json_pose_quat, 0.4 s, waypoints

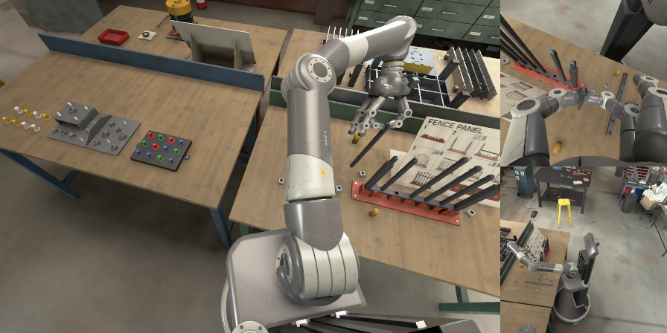R 428 -386 312, -67 10 -73, 9 99 4, 5, tips 0 -17 157, 30 94 176, 0 12 159, -30 95 176. Base. Head -10 58. Camera 8 144 887, 52 -9 -85, -17 -98 0
{"arm": {"position": [0.428, -0.386, 0.312], "rotation": [0.363, -0.037, -0.930, -0.037], "gripper": 0.005, "thumb": [0.000, -0.017, 0.157], "index": [0.030, 0.094, 0.176], "middle": [0.000, 0.012, 0.159], "ring": [-0.030, 0.095, 0.176]}, "base": [0.000, 0.000, 0.000], "head": [-0.176, 1.014]}

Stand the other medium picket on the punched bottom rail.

{"arm": {"position": [0.372, -0.462, 0.328], "rotation": [0.387, 0.162, -0.906, 0.055], "gripper": 0.000, "thumb": [0.000, -0.004, 0.149], "index": [0.030, 0.095, 0.176], "middle": [0.000, -0.010, 0.145], "ring": [-0.030, 0.096, 0.176]}}
